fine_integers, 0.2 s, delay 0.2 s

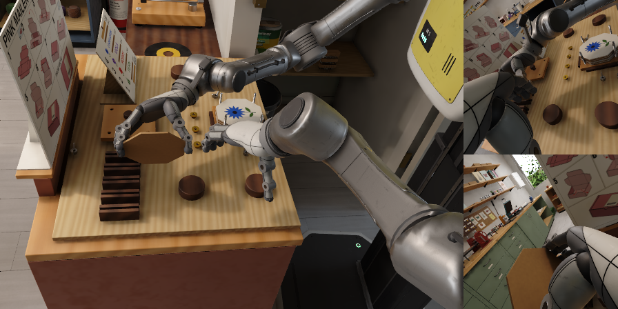R 657 82 152, -9 93 -35, 100 10 1, 104, tips 8 -17 129, 25 121 131, 7 118 132, -11 119 129. L 483 149 174, 3 -4 -100, -67 74 -5, 104, tips 7 26 126, 25 -127 125, 7 -128 126, -11 -129 122. Base. Camera 581 695 735, -10 -72 -69, -99 3 11
65726,8188,15250,-13768,-15287,-9725,10370,804,-1686,12875,2526,12055,13069,672,11838,13215,-1114,11880,12921,48303,14873,17419,-11173,29218,-707,10370,683,2593,12592,2510,-12702,12493,659,-12769,12576,-1091,-12861,12199,0,0,0

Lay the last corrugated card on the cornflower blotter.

59434,327,14976,-15661,-17430,-7907,10370,681,-1129,12970,2504,11379,13313,667,11621,13216,-1109,11438,13041,48339,14784,17422,-11171,29214,-686,10370,699,2590,12597,2512,-12705,12489,654,-12749,12619,-1090,-12864,12194,5,-3,-2
